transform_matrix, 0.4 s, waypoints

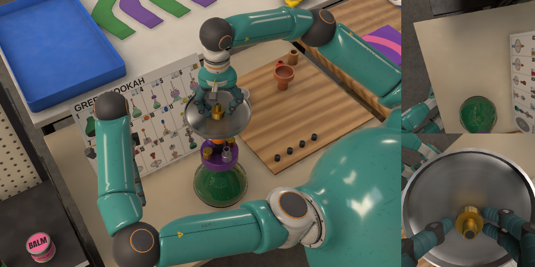R 413 145 351, 0 0 -100, 70 71 0, 36, tips 0 -27 145, 12 26 147, -12 26 147. L 453 403 273, 0 0 -100, 93 -36 0, 126, tips 0 102 126, 12 -100 130, -12 -103 128. Base. Camera -228 661 1231, 53 -37 -76, -63 -78 -5
right matrix: -0.712 0.702 0.003 0.413 0.702 0.712 0.002 0.145 -0.001 0.003 -1.000 0.351; gripper: 0.036; thumb: 0.000 -0.027 0.145; index: 0.012 0.026 0.147; middle: -0.012 0.026 0.147
left matrix: 0.359 0.933 0.003 0.453 0.933 -0.359 0.003 0.403 0.004 0.002 -1.000 0.273; gripper: 0.126; thumb: 0.000 0.102 0.126; index: 0.012 -0.100 0.130; middle: -0.012 -0.103 0.128
base: 0.000 0.000 0.000

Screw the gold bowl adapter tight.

right matrix: -0.886 0.464 0.003 0.414 0.464 0.886 -0.006 0.145 -0.006 -0.004 -1.000 0.350; thumb: 0.000 -0.026 0.145
left matrix: 0.359 0.933 0.003 0.453 0.933 -0.359 0.003 0.403 0.004 0.001 -1.000 0.273; thumb: 0.000 0.102 0.125; index: 0.012 -0.102 0.129
